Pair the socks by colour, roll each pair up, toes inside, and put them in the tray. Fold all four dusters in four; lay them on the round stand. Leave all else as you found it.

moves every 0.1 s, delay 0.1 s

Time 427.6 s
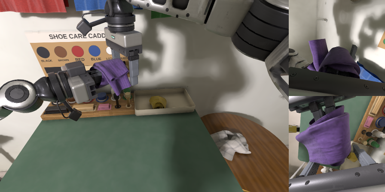C536 R485550345500600500442500582085e547508310 L481542342582500557443494582004e380542265 E492536

hold
R500500500500500500493
hold
R500500500500500500493
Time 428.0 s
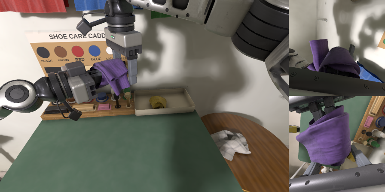C536 R485550345500600500443500582072e547508310 L481542342582500557443494582004e380542265 E492536

hold
R500500500500500500493
hold
R500500500500500500493
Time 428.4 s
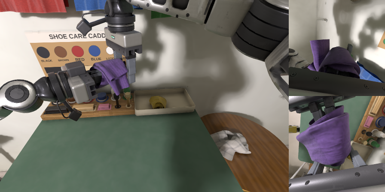C536 R485550345500600500443500582058e547508310 L481542342582500557443494582004e380542265 E492536

hold
R500500500500500500493
hold
R500500500500500500493
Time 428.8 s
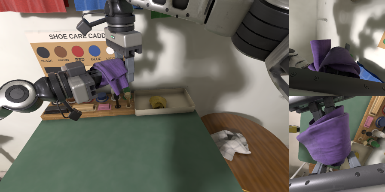C536 R485550345500600500443500582044e547508310 L481542342582500557443494582004e380542265 E492536

hold
R500500500500500500493
hold
R500500500500500500493
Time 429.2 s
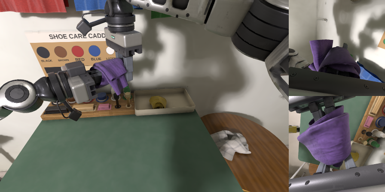C536 R485550345500600500443500582031e547508310 L481542342582500557443494582004e380542265 E492536

hold
R500500500500500500493
hold
R500500500500500500493 L499500501
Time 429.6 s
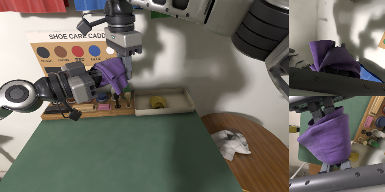C536 R485550345500600500443500582017e547508310 L481542342582500557443494582004e380542265 E492536

hold
R500500499500500500496
hold
R500500499500499500497
